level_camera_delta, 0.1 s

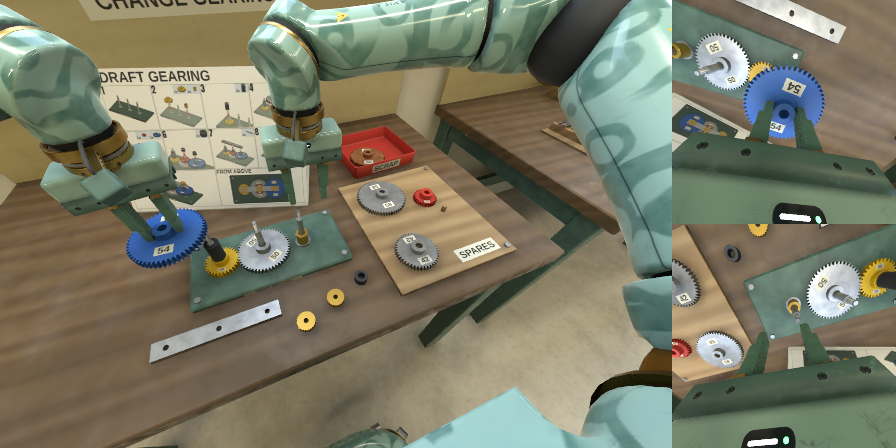R -51 285 322, 0 100 -1, -96 0 -28, 45. L -264 277 235, 0 100 0, -89 0 -45, 29. Base. Camera 413, 0 75 66, 100 0 0

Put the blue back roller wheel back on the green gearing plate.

R549500522500509499500 L550498518500503500488 B500500500
